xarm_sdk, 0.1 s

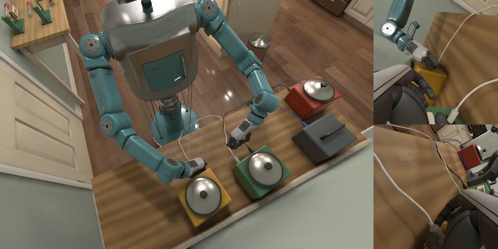R 598 -58 30, 30 6 -95, -17 98 0, 5, tips 18 32 106, 18 60 108, 7 45 63. L 584 146 105, 40 -5 -92, -4 100 -7, 15, tips 18 -26 106, 17 -69 107, 7 -43 74. Base. Camera 727 -133 826, -42 15 -89, 42 90 -5
right.set_servo_cartesian([598.3, -57.9, 29.7, 179.9, 17.8, -170.0])
right.set_gripper_position(46)
right.move_thumb(18.4, 32.4, 105.7)
right.move_index(18.5, 59.9, 108.1)
right.move_middle(6.6, 45.2, 62.7)
left.set_servo_cartesian([584.0, 145.7, 105.2, -175.5, 23.3, -175.8])
left.set_gripper_position(137)
left.move_thumb(17.7, -25.5, 105.9)
left.move_index(17.4, -68.6, 107.5)
left.move_middle(6.6, -43.3, 74.3)
base.move(0.0, 0.0, 0.0)

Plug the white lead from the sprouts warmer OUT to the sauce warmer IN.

right.set_servo_cartesian([596.3, -58.3, 34.7, 179.9, 17.8, -170.1])
right.set_gripper_position(130)
right.move_thumb(17.4, 23.4, 105.7)
right.move_index(17.5, 69.9, 107.1)
right.move_middle(6.6, 44.2, 66.7)
left.set_servo_cartesian([558.8, 166.7, 131.2, -170.5, 30.1, -176.6])
left.move_thumb(17.6, -25.5, 105.9)
left.move_index(17.4, -68.5, 107.5)
left.move_middle(6.6, -43.4, 73.6)
